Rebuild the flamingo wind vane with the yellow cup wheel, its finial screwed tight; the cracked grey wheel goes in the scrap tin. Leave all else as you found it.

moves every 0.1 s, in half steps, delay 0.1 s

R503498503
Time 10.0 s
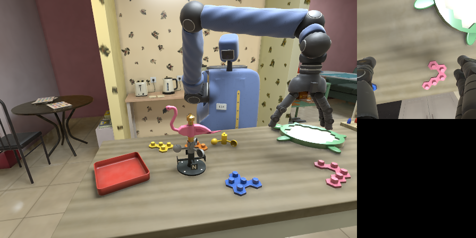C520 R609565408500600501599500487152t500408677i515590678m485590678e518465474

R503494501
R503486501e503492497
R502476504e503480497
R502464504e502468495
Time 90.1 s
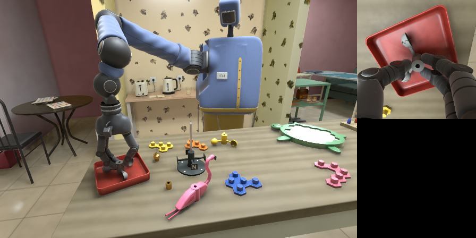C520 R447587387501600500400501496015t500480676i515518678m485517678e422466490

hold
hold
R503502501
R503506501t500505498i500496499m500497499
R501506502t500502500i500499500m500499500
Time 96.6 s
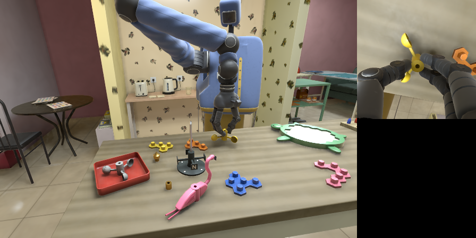C520 R550582441501600500405501469013t500480676i515516678m485516678e454453467

R480400474t500506498e481452550
R467406460t500507498i500494498m500495499
R458416451501500502500t500508497i500493498m500495498
R451424445
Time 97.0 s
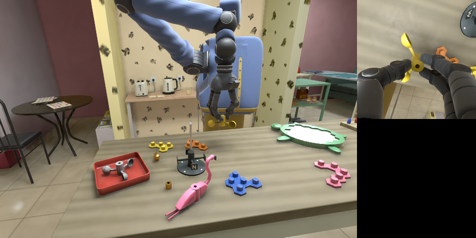C520 R544562434501600500405501469013t500480676i515516678m485516678e450443477

R446432439
R443434438m500495498e489478529
R442438436e497472528
R442438436e515454533
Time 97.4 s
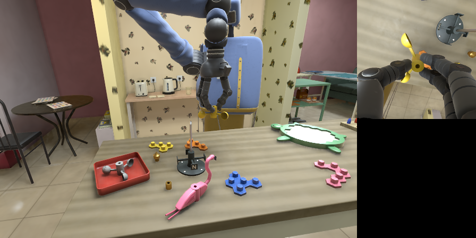C520 R530547419501600501405501469013t500481676i515516678m485516678e446436486

R442440436e521456528
R442442434e516470517
R442454434e512488501
R442472436e511498491
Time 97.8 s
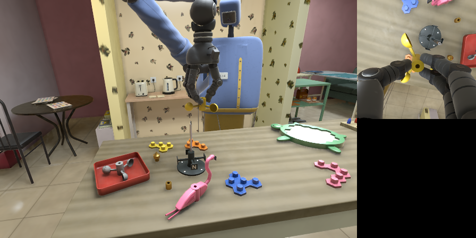C520 R519537407501600501405501469013t500481676i515516678m485516678e449430491

R455500448
R468522464
R485532482
R496530495
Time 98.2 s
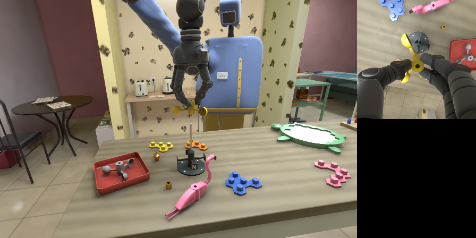C520 R510538396501600501405501469013t500481676i515516678m485516678e450431488

R503518501
hold
hold
hold
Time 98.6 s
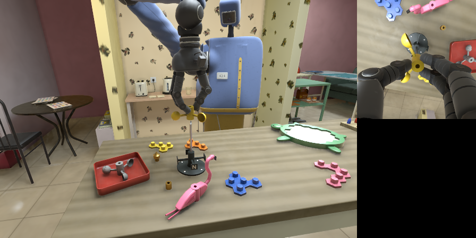C520 R509541396500600500405500469013t500481676i515516678m485516678e450433487

hold
R503502503
R505506502
R505510502
R505514502
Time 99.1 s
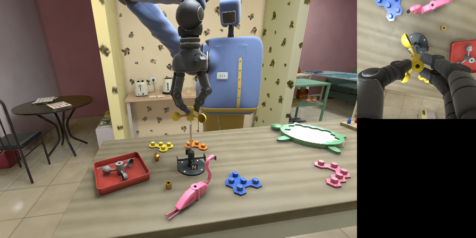C520 R510542396500600500405500469013t500481676i515516678m485516678e449433486

R503516503
R502516504
R502510504
hold
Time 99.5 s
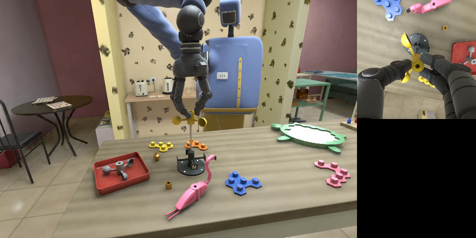C520 R510546396500600500405500469013t500481676i515516678m485516678e449435485

hold
hold
R503516501
R503536501
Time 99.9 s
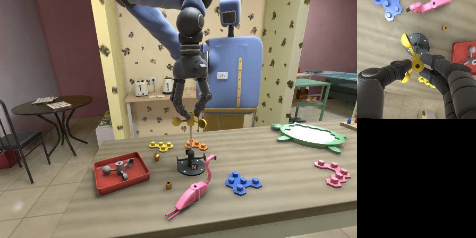C520 R510547396500600500405500469013t500481676i515516678m485516678e449436485

R503552501
R503554501e494526481
R502556504
R503554503t500506498i500494498
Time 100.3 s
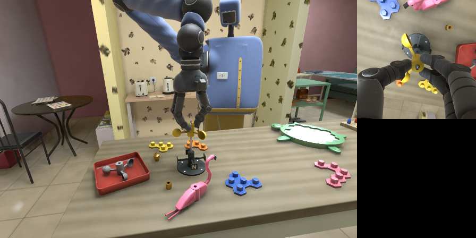C520 R510558396500600501405500469012t500480676i515515678m485516678e447440482

R503556503i500495498m500496499
R503552501
R503540501
R502526504
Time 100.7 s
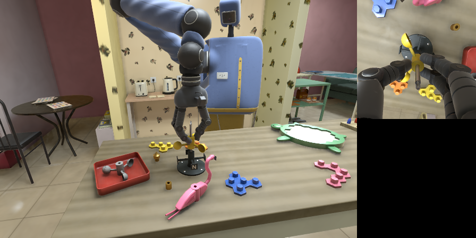C520 R510570396500600501405500469013t500480676i515516678m485516678e446446478

R502512504
hold
hold
hold
Rt500503499i500497499m500498499
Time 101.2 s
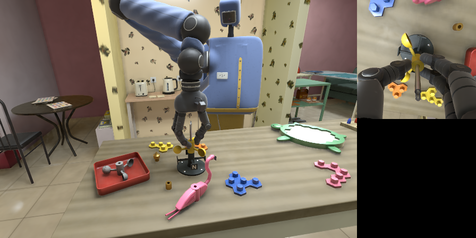C520 R510573396500600500405500469013t500480676i515516678m485516678e445448477

Rt500500499i500499500m500499500
Rt500498500i500502500m500502500
R503498503500502500500t500497500i500503500m500503500
Rt500497500i500504500m500505500
R503492501500500500500t500493500i500511500m500510500
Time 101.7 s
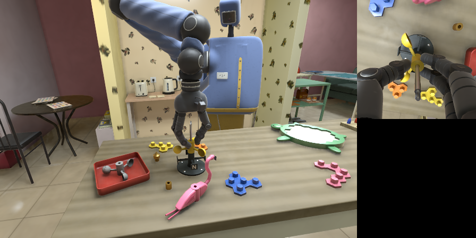C520 R510573396500600500405500469017t500478676i515517678m485518678e445448477

R503474501t500495500i500509500m500508500
R503450503
R503428503e511466519
R503414503
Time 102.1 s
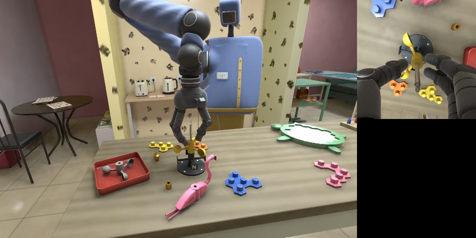C520 R510568396501600500405501469031t500472676i515527678m485526678e445446479

R503412503
R502420499t500503500i500497499m500497500
R495440489t500502500m500498500
R486464478t500502500i500497500m500497500
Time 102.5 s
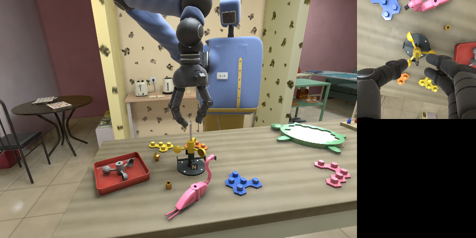C520 R510551396501600500405501469031t500473676i515527678m485526678e447438484

R472494458501502502500t500502500i500497500
R462518440501504502500t500499500i500501500m500499500
R453538431t500500501i500499500e517530459
R451550430498504501500i500501500e513536457
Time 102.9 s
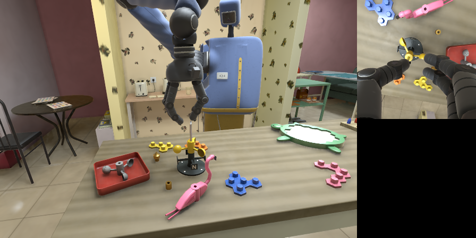C520 R504549387500600501405501470026t500475676i515524678m485524678e451438481

R455562435498504501500i500499500e511546456
R461572443498504501500
R469584457498504501500
R481592472496504502500
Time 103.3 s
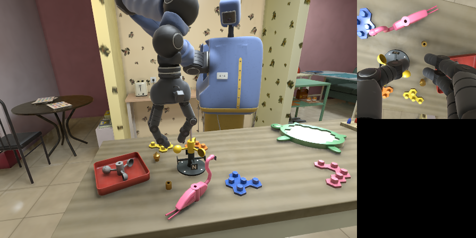C520 R494562373501600502404501473026t500475677i515524678m485524678e453446472

R492592486
R501584497e478576471
R503566503e477568478
R502548504
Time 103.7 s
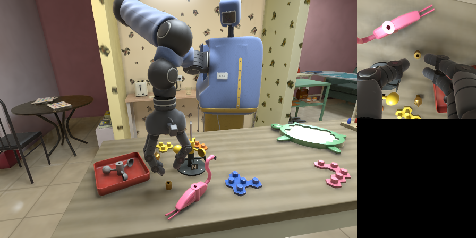C520 R491581368500600501403500475026t500475677i515523678m485524678e451459466

R503522503i500501500
hold
hold
hold
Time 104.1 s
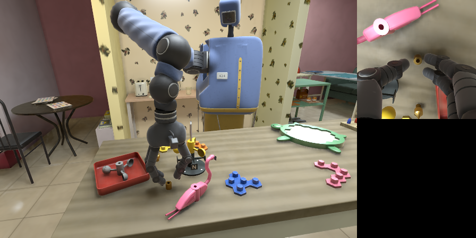C520 R491588369500600500403500475026t500475677i515524678m485524678e449464465

R501512502
R501526502
R502530504
R503520503t500506499i500496500m500496500
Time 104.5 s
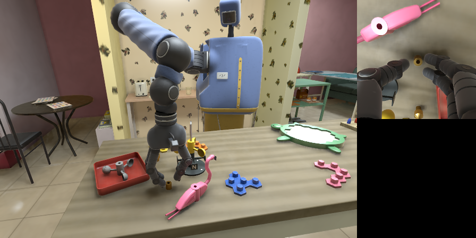C520 R491591369500600500403500475027t500475677i515524678m485524678e449466464

R503508503i500495500m500495500
Rt500506499m500495500
Rt500505500i500495500m500495500
R503496501500502500500t500504500i500495500m500495500
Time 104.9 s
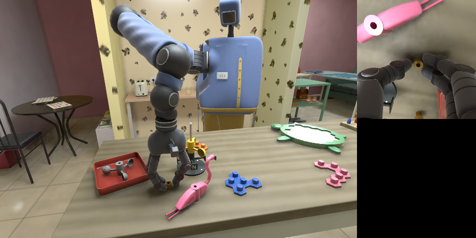C520 R491594369500600500403500475017t500480676i515520678m485520678e448467464

R503498501t500504500i500495500m500495500
R503498501500500500500t500504500i500495500m500495500
Rt500499500i500501500m500495500
Rt500501500i500499500m500499500
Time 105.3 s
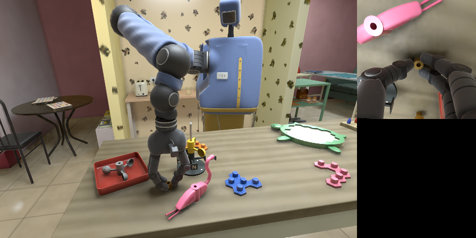C520 R491594369500600500403500475008t500484677i515516678m485514678e448467463

Rt500504499i500497499m500498499
Rt500505498m500499499
R503494503i500496499m500498499
R503476503m500497499
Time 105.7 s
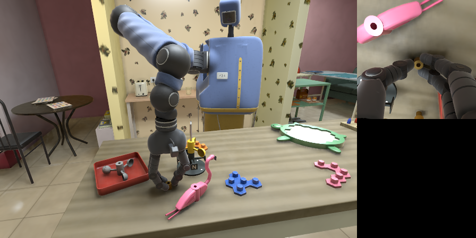C520 R491594369500600500403500475007t500484677i515515678m485514678e448467463

R503452503
R504426505
R508408512
R516402521
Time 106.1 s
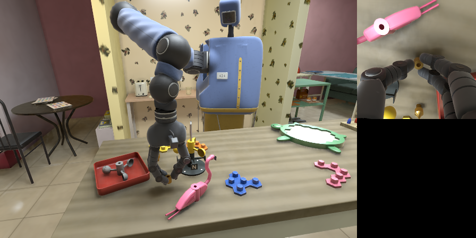C520 R491585369500600500403500475007t500485676i515515678m485514678e449463466

R523402531
R532410542t500504499
R536416550t500505498i500496498m500496498e502454530
R541420556i500495498e502454530
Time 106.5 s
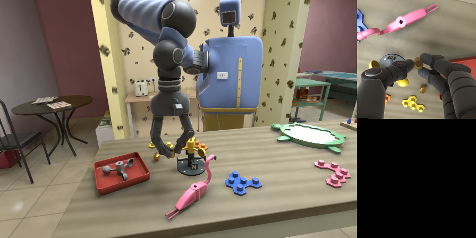C520 R495566375500600499403500475007t500485676i515515678m485513678e448452472

R542424560e499460531
R543432562m500497499e498466529
R542440560
R539454553
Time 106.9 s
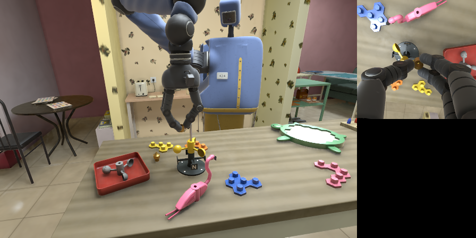C520 R503551387500600499403500475006t500485676i515515678m485513678e447443480

R533474544e505476515
R524496529e509478511
R516510517e509486505
R509510509
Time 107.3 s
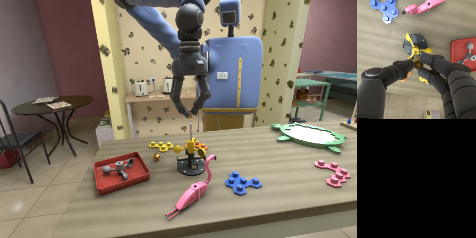C520 R509545395500600500403500475006t500485676i515515678m485513678e448437485

hold
hold
R502502504
R503506503
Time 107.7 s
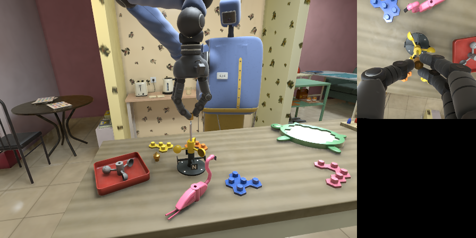C520 R510547396500600500403500475006t500485676i515515678m485513678e448436485

R503510503
R503512501
R503516501
R503518503
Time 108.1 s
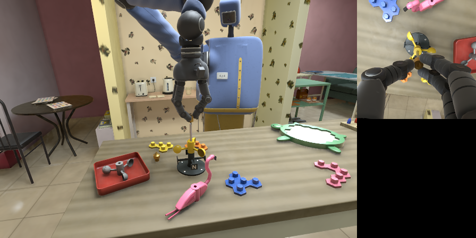C520 R510549396500600500403500475006t500485676i515515678m485513678e448437484

R503510503
hold
hold
R503518503
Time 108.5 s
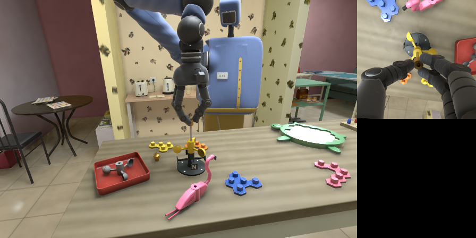C520 R510552396500600500403500475006t500485676i515515678m485513678e447438484

R503540503
R501556502
R501556502
R502548504e493526485
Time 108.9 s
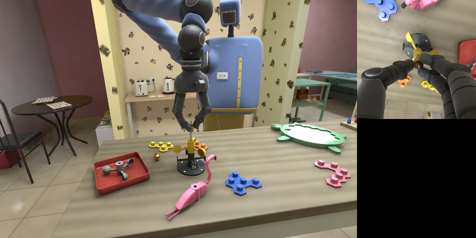C520 R510559396500600500403500475006t500485676i515515678m485513678e446442481

R503532503
R503514503
hold
hold
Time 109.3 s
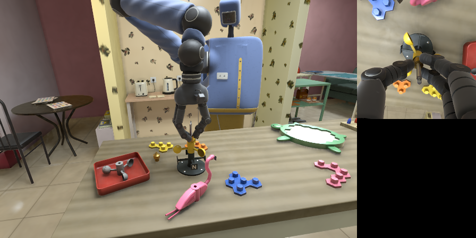C520 R510567396500600500403500475006t500485676i515514678m485513678e446446479

Rt500502499i500498499m500498499
R501498502500498500500t500501500i500499500m500499500
R501498502500500500500t500499500i500502500m500502500
R503498503t500497500i500503500m500503500
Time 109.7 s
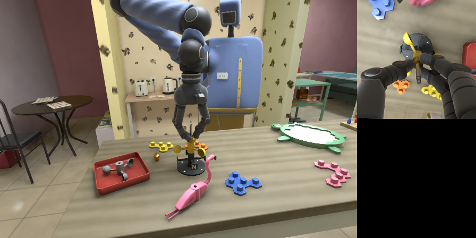C520 R510567396500600500403500474007t500484676i515515678m485513678e446446479

Rt500496500i500504500m500505500
R503494503t500492500i500508500m500509500
R503474503m500508500
R503450503
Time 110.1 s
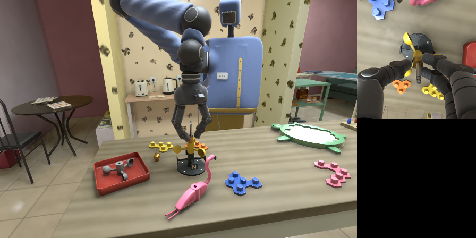C520 R510567396500600500403500475020t500478677i515521678m485520678e446446479

R503430503
R503420501
R503424497500506500500e515468513
R503440488500516500500t500495500i500504500m500505500e520476504
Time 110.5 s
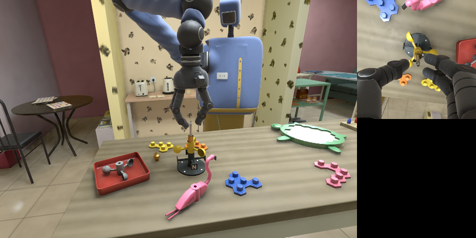C520 R510552396500600500403500475026t500475676i515524678m485523678e446440483

R504464470500526500500t500494500i500505500m500506500
R503484453501532502500
R501498445501534502500t500498500
R502506446500536500500
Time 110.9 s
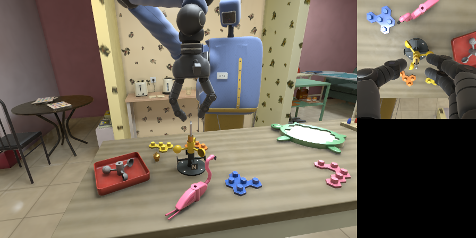C520 R510546389500600500400500495036t500469676i515528678m485529678e451437482

R502510451498536501500i500501500
R504510454498536501500
R504512454498536501500
R504514454498536501500
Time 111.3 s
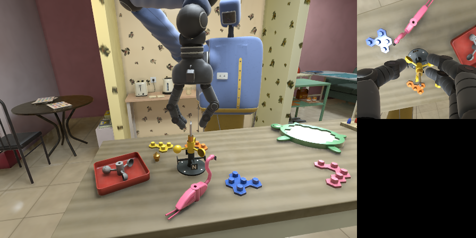C520 R510549378500600501402500521037t500469677i515529678m485529678e456441474

R504518454498536501500
R504520454498536501500
R501522453498536501500
R502524455498536501500
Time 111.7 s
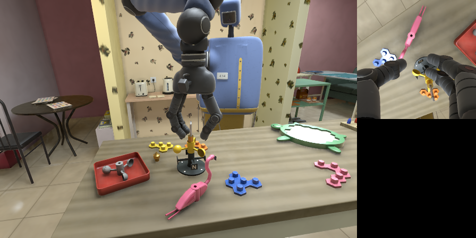C520 R510553367500600500411500546037t500469677i515529678m485529678e461447467

R504528456498534501500
R504532461498534501500
R504534470498530501500
R503534483497524499500e507532477
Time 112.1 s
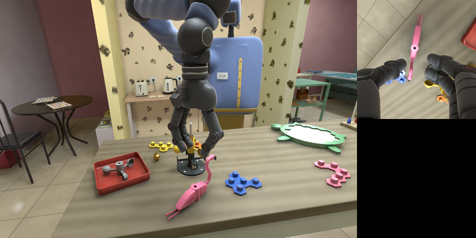C520 R510560358500600501426500567037t500469677i515529678m485529678e466454459

R502520495497514499500
hold
R502496504500500500500
hold
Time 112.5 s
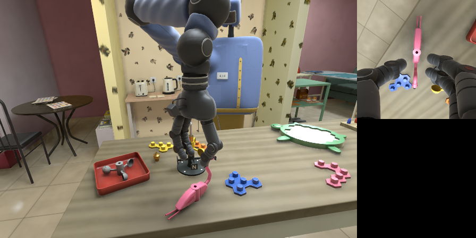C520 R510564356501600500432501573037t500469677i515529678m485529678e466458457

hold
R503520503
R502546504500502500500
R502568504
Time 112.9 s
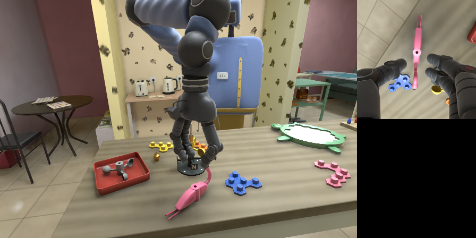C520 R510567357500600500432500573037t500469677i515529678m485529678e467458457

R503574503
R503566503
R503548503498500501500
R503522503
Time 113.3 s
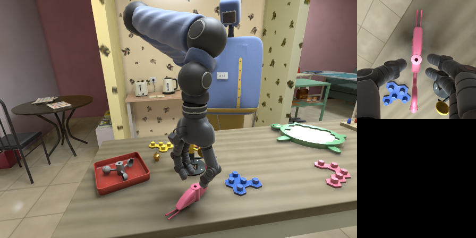C520 R510582356501600501432500573037t500469677i515529678m485529678e464467454

hold
hold
hold
R503516501
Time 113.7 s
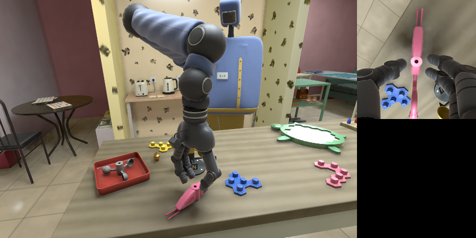C520 R510584357500600500432500573037t500469677i515529678m485529678e464469454

R501534502
R501540502
R503530501t500504500i500496500m500496500
R503516503t500505500i500495500
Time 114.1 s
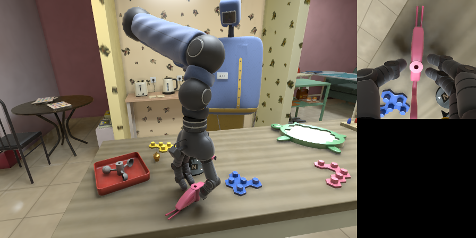C520 R510591356500600500432500573037t500469677i515529678m485529678e463472452

Rt500505500i500495500m500496500
Rt500505500i500495500m500496500
Rt500505500i500495500m500496500
Rt500505500i500495500m500496500
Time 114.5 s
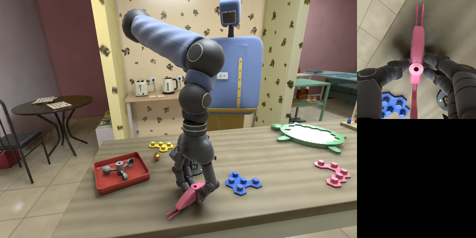C520 R510592357500600500432500573025t500476676i515523678m485524678e463473452

Rt500505500i500495500m500496500
R503498501t500499500i500501500m500496500
Rt500503499i500498499m500499500
R503494501t500507497i500495498m500497498
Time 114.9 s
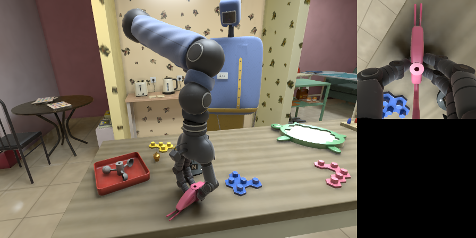C520 R510592357500600500432500573022t500477677i515522679m485521678e463473452

R502474504t500511496i500492497m500495498
R502452504i500492497m500494497e511474504
R503428503500490500500m500493498e515460509
R504414505500478500500i500492498
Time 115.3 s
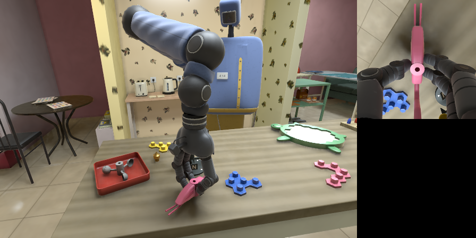C520 R510586357500600500432500573019t500479676i515521678m485521677e463470453

R503412507501468502500
R502416510501466502500
R504420514500464500500
R503424516502464499500
